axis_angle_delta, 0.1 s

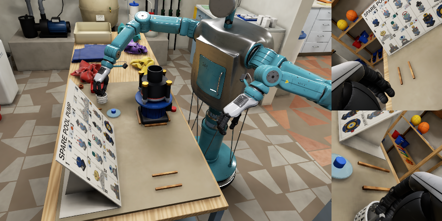R 659 -262 63, 8 4 -100, 90 42 9, 3, tips 15 37 124, 24 54 125, 6 54 125. L 432 391 214, 0 0 -100, -100 0 0, 31, tips 15 -24 124, 24 -70 126, 6 -70 125. Base. Camera 995 765 735, -48 -65 -59, -83 56 7

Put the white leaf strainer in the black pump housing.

right position: -0.3 0.4 3.0; gripper: 0.0; thumb: 0.1 0.8 -0.2; index: -0.1 -0.5 -0.2; middle: 0.0 -0.4 -0.2
left thumb: 0.0 0.0 0.0; index: 0.0 0.0 0.0; middle: 0.0 0.1 0.0
base: 0.0 0.0 0.0
